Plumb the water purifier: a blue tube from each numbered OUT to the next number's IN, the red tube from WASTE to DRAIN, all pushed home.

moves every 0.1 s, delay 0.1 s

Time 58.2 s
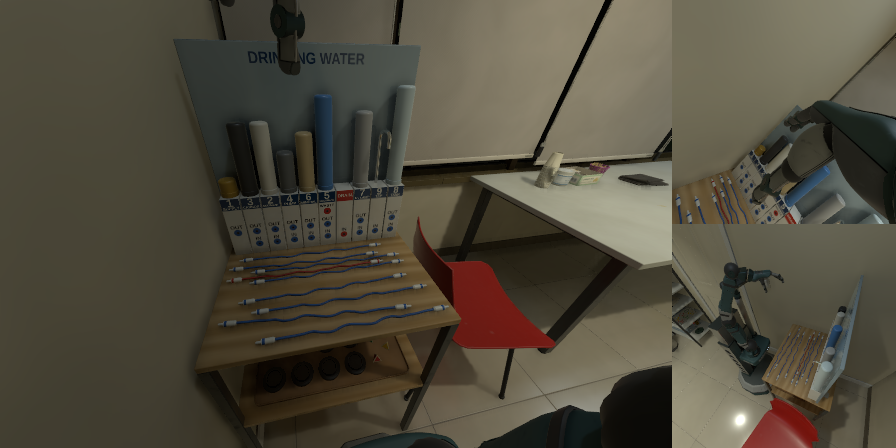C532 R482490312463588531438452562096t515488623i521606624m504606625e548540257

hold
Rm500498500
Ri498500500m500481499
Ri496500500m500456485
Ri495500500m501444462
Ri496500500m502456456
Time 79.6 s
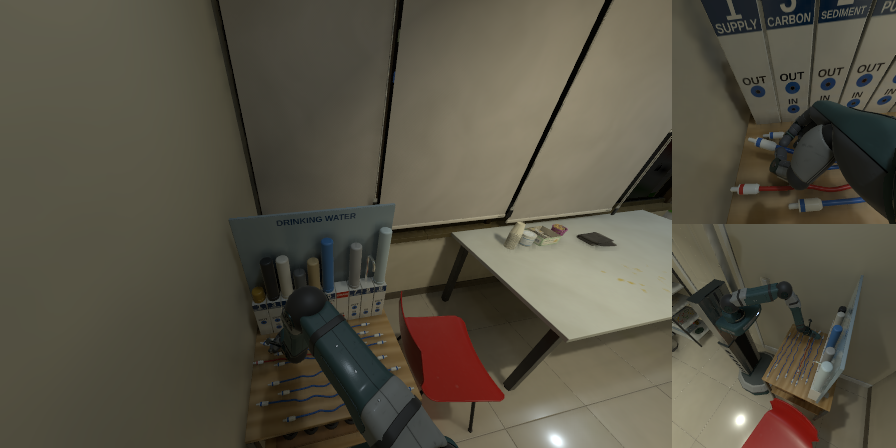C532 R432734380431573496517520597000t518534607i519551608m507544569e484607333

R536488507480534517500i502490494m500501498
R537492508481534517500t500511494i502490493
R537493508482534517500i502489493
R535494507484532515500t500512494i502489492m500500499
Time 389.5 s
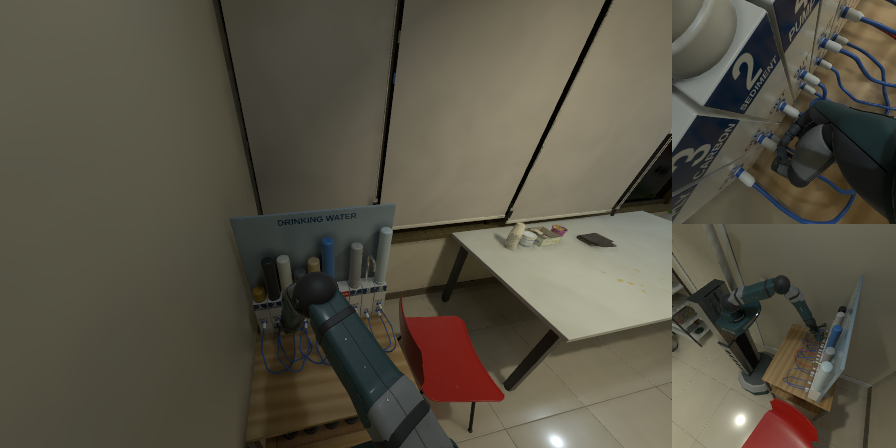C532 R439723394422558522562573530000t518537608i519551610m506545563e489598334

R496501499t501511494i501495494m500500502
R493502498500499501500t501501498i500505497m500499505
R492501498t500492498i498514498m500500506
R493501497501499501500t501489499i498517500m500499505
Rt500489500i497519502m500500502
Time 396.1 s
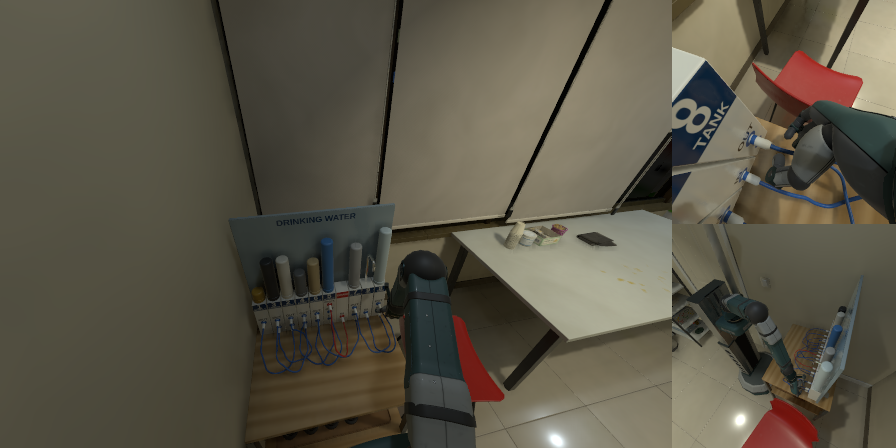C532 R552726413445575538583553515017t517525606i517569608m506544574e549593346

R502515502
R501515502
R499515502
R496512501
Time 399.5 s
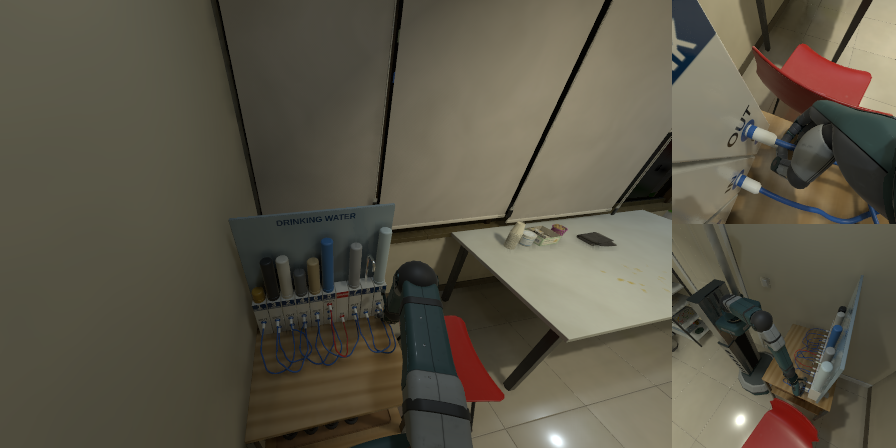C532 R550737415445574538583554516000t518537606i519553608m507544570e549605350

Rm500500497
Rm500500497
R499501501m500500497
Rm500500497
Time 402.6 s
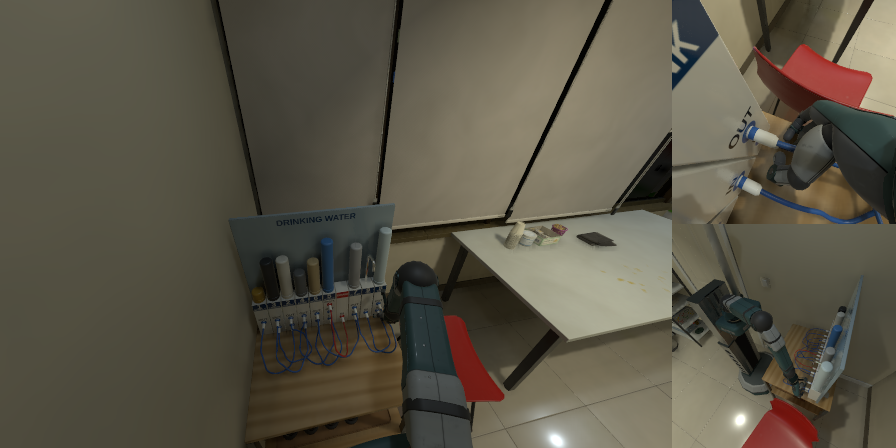C532 R550737415445575538583553516015t517526607i518568607m506545571e549605350

hold
R500500500i500499500m500500502
R500499498t499501500
R502496497t499502500
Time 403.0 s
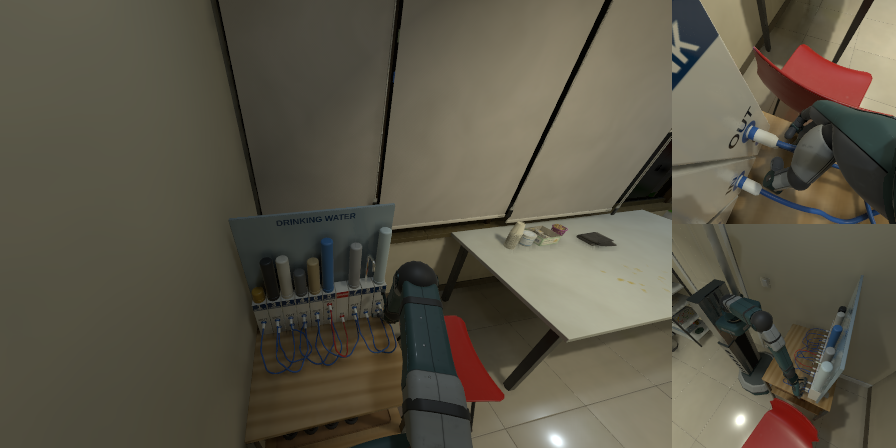C532 R550737415445575538583553516022t517520606i517570607m506544574e549605350

R504493498500501500500t499503500
R505489499t500503500
R505486499500501500500m500500499
R503485499t500502500
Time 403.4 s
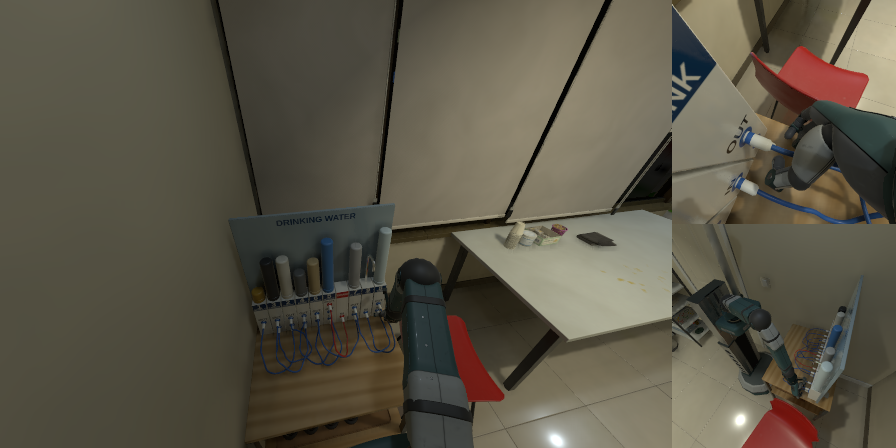C532 R552734414445575538583553515019t517523606i517570607m506544575e550602349

R501485498
R499485497
R498484498
R499485498
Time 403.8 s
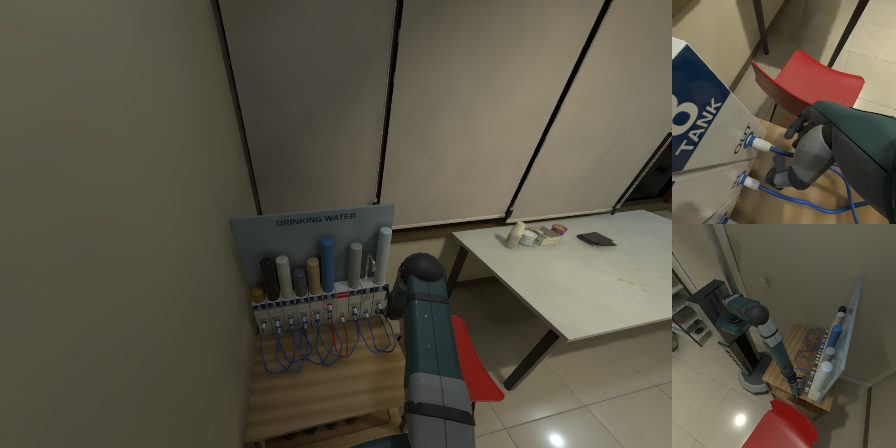C532 R552727413446575538583553515017t517524606i517569607m506544574e550596347

R501485498
R502484498
R502484498500501500500
R500483496500500500500
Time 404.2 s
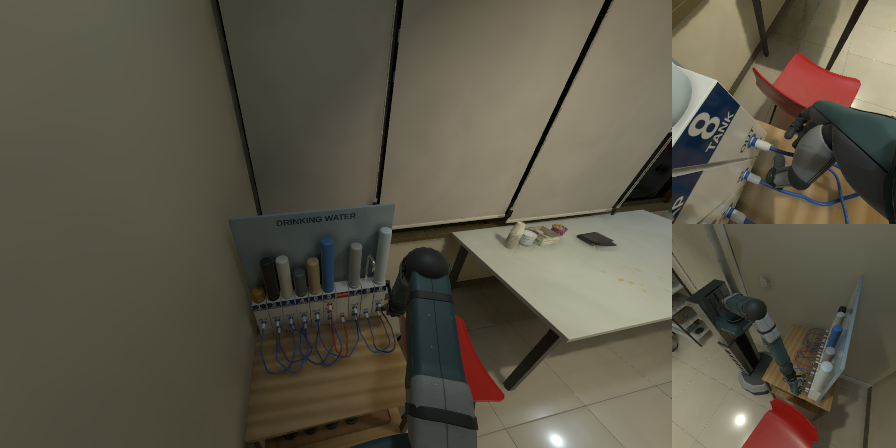C532 R553720412446575539583553515017t517524606i517569607m506544574e550590345

R498481493500499499500
R493480486500495498500
R486481478501491497500
R479481469502487495500
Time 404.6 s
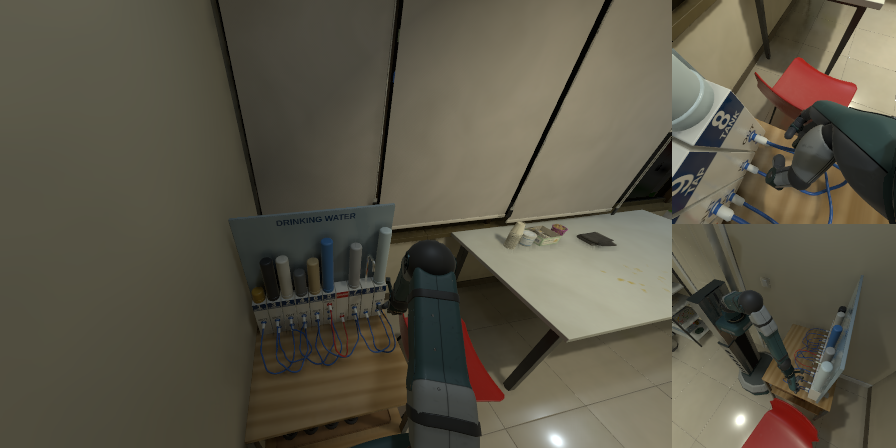C532 R551712408445575536584552519017t517524606i517569607m506544574e549582341

R475480462502484494500
R473479459502483493500
R471478458502482493500
R470478457502481493500
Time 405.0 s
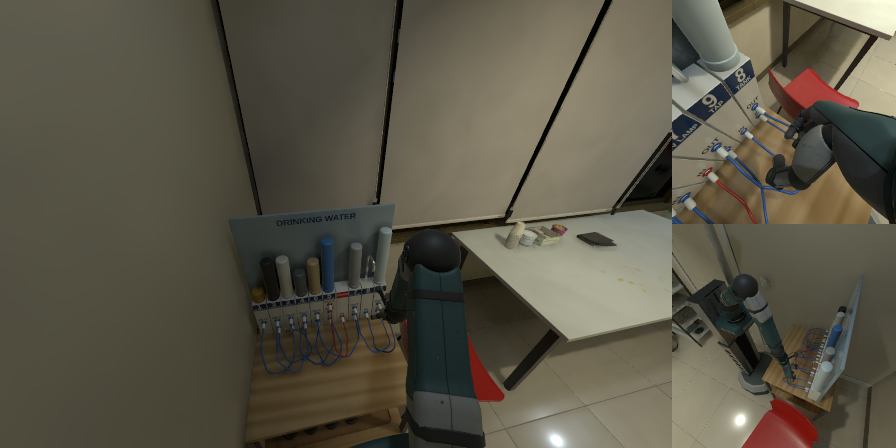C532 R541704391445579526581543540017t517524606i517569607m506544574e544570333

R470478458503481493500
R471479460503481493500
R473481464502482494500
R476484470502484495500
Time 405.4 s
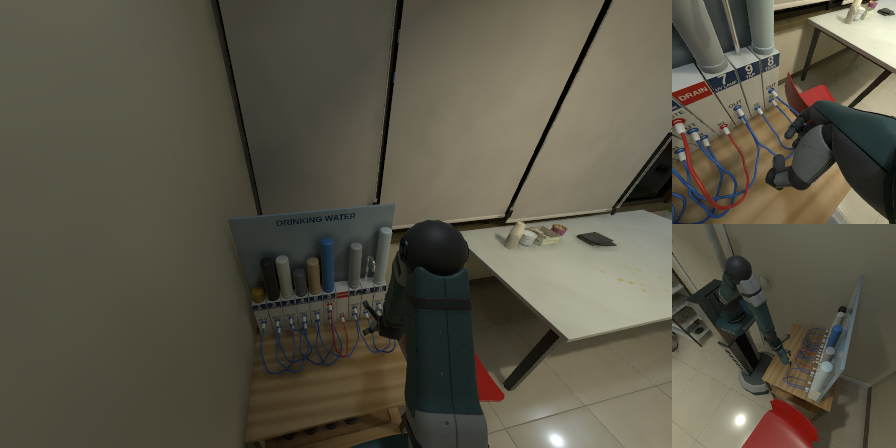C532 R530695373448584515571532563017t517524606i517569607m506544574e538559323

R480486476502487496500
R485490483501490497500
R490494487500494498500
R494497493500497499500
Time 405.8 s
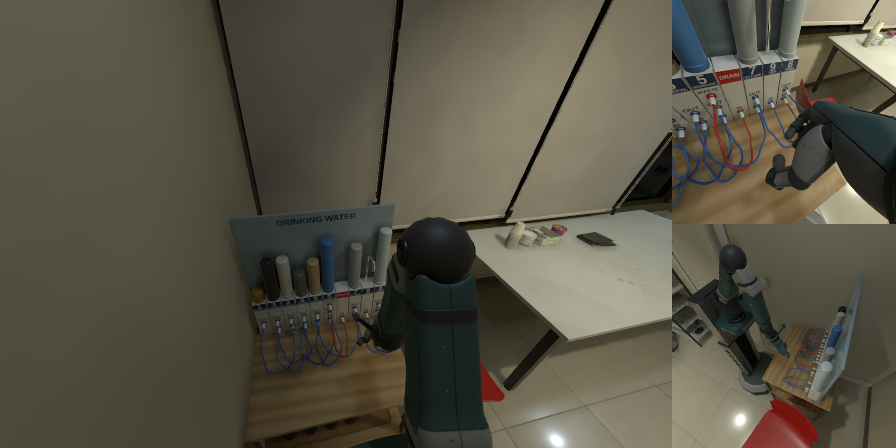C532 R524690363452587509561526575017t517524606i517569607m506544574e535552314

R497499497
hold
hold
hold
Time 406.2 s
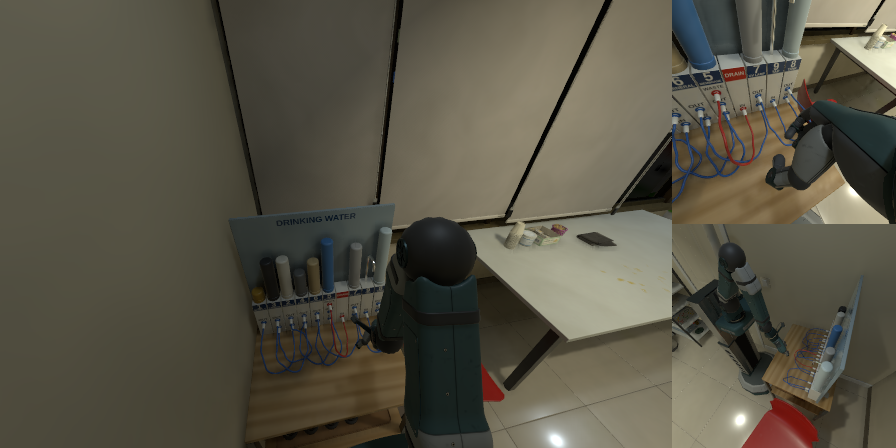C532 R522689361452587508559526577017t517524606i517569607m506544574e534551313

hold
hold
hold
hold
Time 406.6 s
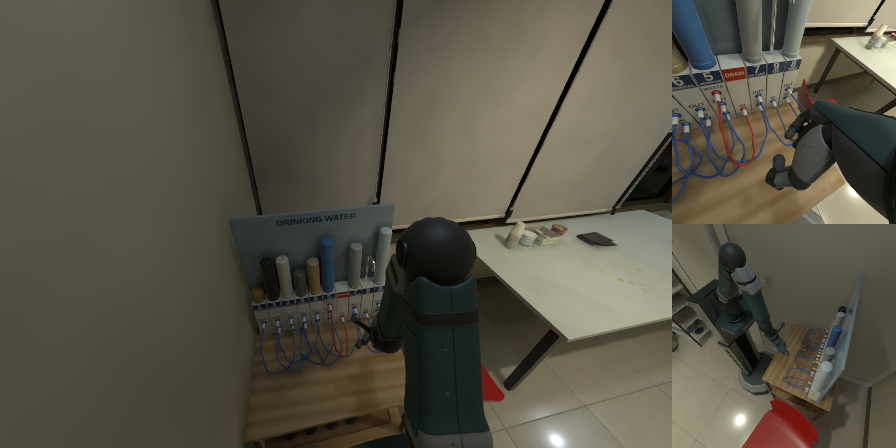C532 R522689361452587507559526577017t517524606i517569607m506544574e534551313

hold
hold
hold
hold
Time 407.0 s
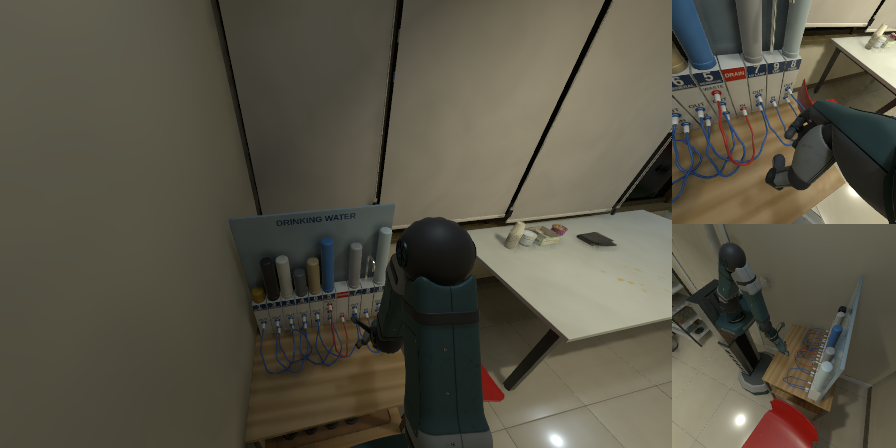C532 R522689361452587507559526577017t517524606i517569607m506544574e534551313

done
